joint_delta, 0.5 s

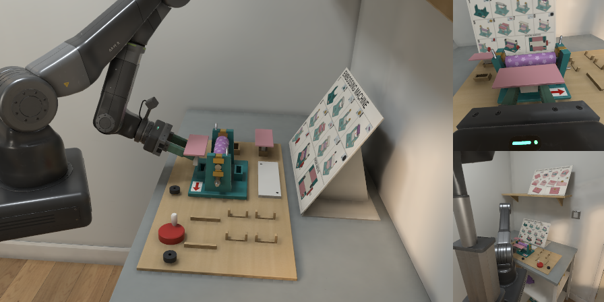R joints -20 67 136 -140 85 16, 448 41 86, 85 -37 -38, -40 -92 0, 39. Torso joints 504. Base. Camera 153 -971 600, 33 84 -44, 94 -35 3

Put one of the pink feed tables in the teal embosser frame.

R524509508479521504495 B500500500
